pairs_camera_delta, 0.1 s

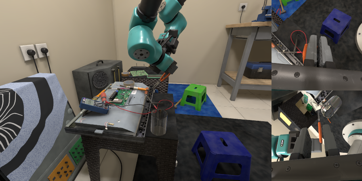R 121 -149 616, -38 92 -11, 64 34 68, 26. L 148 -91 543, 70 29 66, 42 58 -70, 5. Camera 413, -2 -92 -40

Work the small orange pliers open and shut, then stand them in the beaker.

R: position x=+1 y=-5 z=+6 rotation rx=+0.2 ry=+0.2 rz=-0.4 | L: position x=-8 y=+20 z=-5 rotation rx=-3.3 ry=+0.5 rz=-7.1 grip=-5
